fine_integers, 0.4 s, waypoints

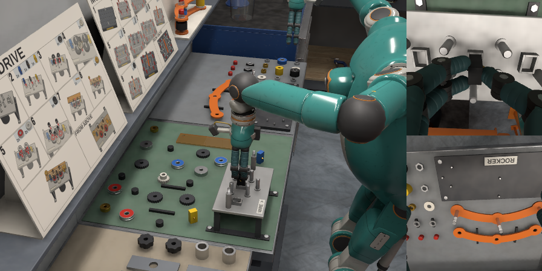R 321 -295 253, 0 0 -100, -1 100 0, 126, tips 0 -75 146, 12 74 147, -12 74 147. L 381 390 126, -1 1 -100, 0 -100 -1, 9, tips 0 14 145, 12 -12 146, -12 -12 146. Base. Camera 216 1522 919, 20 -83 -52, -97 -23 0
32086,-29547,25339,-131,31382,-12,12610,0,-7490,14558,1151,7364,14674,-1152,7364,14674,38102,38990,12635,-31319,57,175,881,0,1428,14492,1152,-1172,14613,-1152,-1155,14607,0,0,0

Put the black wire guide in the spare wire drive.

32092,-29557,25334,-129,31383,-11,12610,0,-7487,14559,1152,7360,14675,-1152,7360,14675,38118,38912,11843,-31317,61,160,0,0,353,14023,1151,-371,14265,-1152,-294,14246,2,26,1
